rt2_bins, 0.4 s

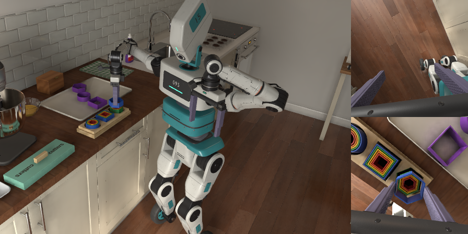R 264 -355 97, 0 0 -100, -64 -77 0, 71. L 320 361 311, 0 0 -100, 0 -100 0, 128. Base. Camera 1234 1130 1017, -61 -62 -50, -74 66 8

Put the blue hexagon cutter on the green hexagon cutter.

0 128 129 124 127 128 128 132 128 128 128 128 128 128 0 128 128 128
